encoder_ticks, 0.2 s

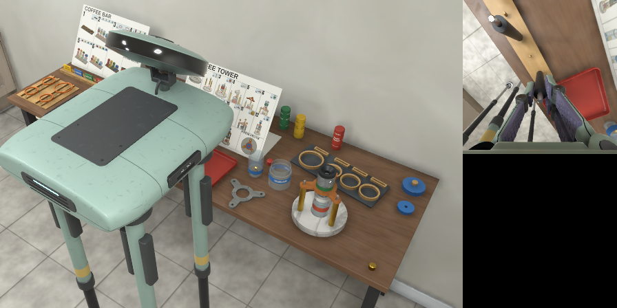R joints -119 80 68 136 -99 -112 103, 406 265 122, 0 0 -100, 87 -50 0, 18. Torso joints 605. Base. Camera -608 -697 1253, 63 40 -66, 55 -83 2
690,2958,2817,3599,918,768,3220,18,605,0,0,2048

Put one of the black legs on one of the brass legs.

689,2989,2804,3590,887,780,3219,12,606,0,0,2048
